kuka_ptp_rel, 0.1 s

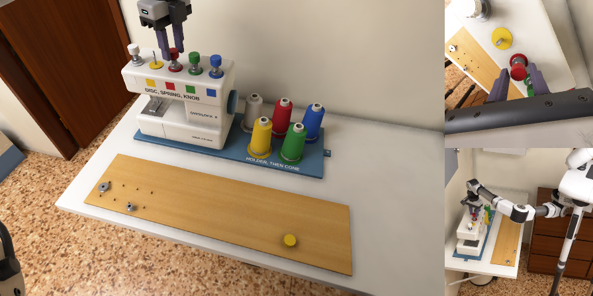R joints -68 105 87 87 -105 -94 -107, 751 224 282, 0 0 -100, 100 -4 0, 35. Torso joints 662. Base. Camera 342 -194 588, 54 37 -76, 55 -83 -1

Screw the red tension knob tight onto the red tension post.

PTP_REL {A1 -0.08, A2 0.86, A3 1.10, A4 0.15, A5 -1.03, A6 1.10, A7 -11.81}
SET_torso({t1 1.1})
